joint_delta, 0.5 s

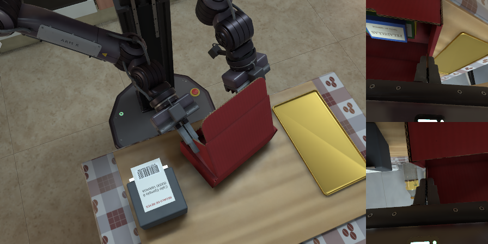R joints -2 21 -73 83 48 -7 26, 394 6 125, 88 31 -36, -32 95 2, 2. L joints -34 8 -28 112 47 -43 6, 332 185 131, 51 20 -84, -40 92 -2, 2. Torso joints 916. Base. Camera 624 -102 840, -39 12 -91, 31 95 0

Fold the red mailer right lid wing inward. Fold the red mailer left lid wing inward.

R492450496358551673554501 L477516470444501662546501 B500500500
